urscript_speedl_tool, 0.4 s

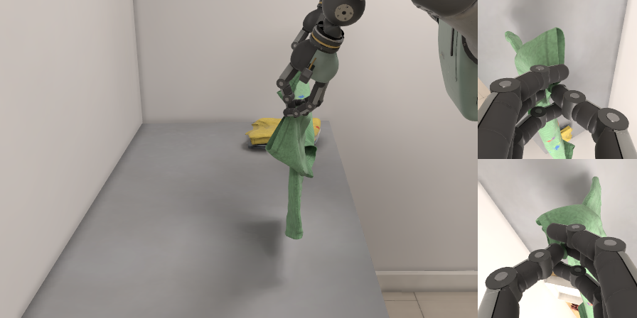R 155 353 1708, -43 88 -21, 89 37 -28, 0, tips 0 -3 142, 23 -1 144, 0 14 149, -23 1 144. L 97 348 1293, -37 88 31, -84 -46 29, 0, tips 0 2 142, 23 1 144, 0 -13 149, -23 1 144. Base. Camera 763, -1 33 94, 100 3 0

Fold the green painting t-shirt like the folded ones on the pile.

speedl(in_tool([0.024, 0.067, 0.032, -0.25, 0.04, 0.00]), a=5) # right
rq_move(255) # right
set_thumb([0.000, 0.000, 0.000]) # right
set_index([0.000, 0.000, 0.000]) # right
set_middle([0.000, 0.000, 0.000]) # right
set_ring([0.000, 0.000, 0.000]) # right
speedl(in_tool([-0.002, -0.071, 0.033, 0.24, -0.03, -0.13]), a=5) # left
rq_move(255) # left
set_thumb([0.000, 0.000, 0.000]) # left
set_index([0.000, 0.000, 0.000]) # left
set_middle([0.000, 0.000, 0.000]) # left
set_ring([0.000, 0.000, 0.000]) # left
set_base([0.000, 0.000, 0.000])
